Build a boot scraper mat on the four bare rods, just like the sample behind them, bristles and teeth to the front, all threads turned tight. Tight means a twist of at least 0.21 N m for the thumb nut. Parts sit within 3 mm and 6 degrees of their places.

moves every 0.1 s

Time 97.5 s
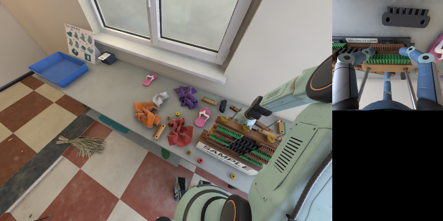C557 R616668332509599513447494585067t500459646i534519646m461522647e584533285

hold
R500495500i501501500
R500486500
R500469500
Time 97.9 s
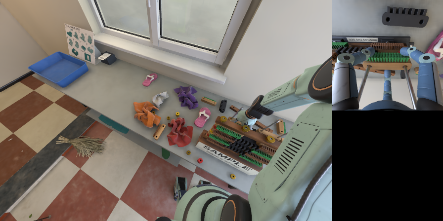C557 R616665332509599513447494585066t500459646i536520646m464521647e583531283

R500454500
R500444500
R500441500t500505500i495497500m505497500
R499440500t500501500i498499500m503498499
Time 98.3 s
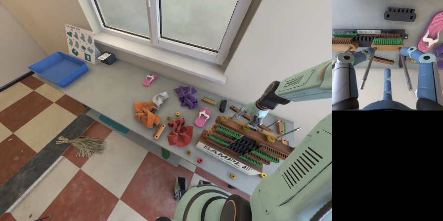C557 R616642332509599513447494584065t500460646i535520646m465520647e576519271

R495443502t500505499i493496499m507496498
R479456508t500504500i496498500m504497500
R462471514m503498501
R452492518498500501500t500503501i497498501m503499501
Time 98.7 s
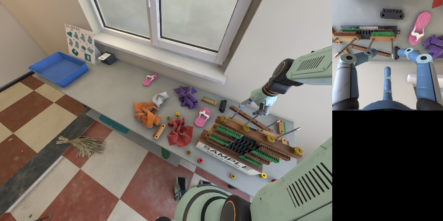C557 R607622335509599513447494585053t500465646i530517646m470517646e568513262

R447509519t500504500m503499500
R447521519498500502500i496498499m504498499
R448525518498500502500i499499500m501499500
R449529517498500502500t500503499i496498499m504497499
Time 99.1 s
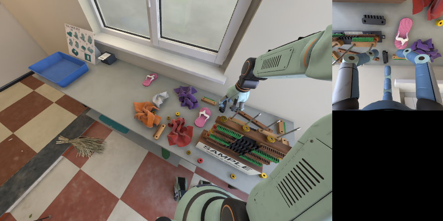C557 R587627342508599510447496585046t500468646i527515646m473516646e563515269

R450531516498500502500t500499500i501500500m499500500
R452532516498500503500t500500501i501500500m499500500
R453533517498500503500
R453534517498500503500
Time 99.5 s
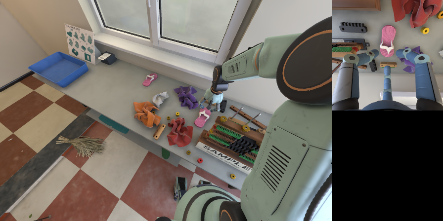C557 R565641349505600506448498585045t500469647i527515646m473515646e557523281

R453534516498500502500
R453535516498500502500
R455535516499500502500
R456537516499499502500
